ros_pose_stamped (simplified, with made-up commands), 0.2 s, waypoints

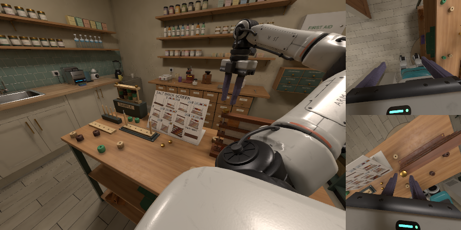R 111 -639 334, 0 0 -100, -77 64 0, 42. L 363 85 492, 0 0 -100, 0 -100 0, 128. Base. Head -63 29. Camera 111 -81 526, 40 -78 -48, -89 -45 0
right_pose: {position: {x: 0.1108, y: -0.6394, z: 0.3341}, orientation: {x: -0.425, y: 0.905, z: 0.000, w: 0.001}}
right_gripper: {position: 0.0420}
left_pose: {position: {x: 0.3629, y: 0.0846, z: 0.4920}, orientation: {x: 1.000, y: 0.000, z: 0.000, w: 0.000}}
left_gripper: {position: 0.1280}
base: {forward: 0.0000, left: 0.0000, turn_left: 0.000}
head: {pan: -1.099, tilt: 0.500}

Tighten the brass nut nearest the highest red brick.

right_pose: {position: {x: 0.1121, y: -0.6394, z: 0.3331}, orientation: {x: -0.551, y: 0.834, z: 0.000, w: 0.001}}
base: {forward: 0.0002, left: 0.0000, turn_left: 0.000}
